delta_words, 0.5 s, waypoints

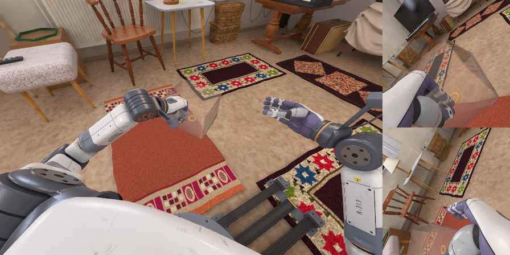R 242 296 335, -88 9 47, 47 31 83, 96, tips 15 -12 123, 21 106 124, 4 106 125, -13 107 122, -28 104 102. L -34 423 403, 15 97 20, -61 25 -75, 0, tips 15 -38 124, 21 -51 126, 3 -49 125, -12 -47 122, -27 -49 109. Head 22 50. Camera 924, 0 77 64, 100 0 0

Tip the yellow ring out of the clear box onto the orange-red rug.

R right 0 tipaway 0 L left 82 down 38 away 35 tipaway 1 cw 10 tipleft 13t498471486i497520491m502509495r501505498l500500500
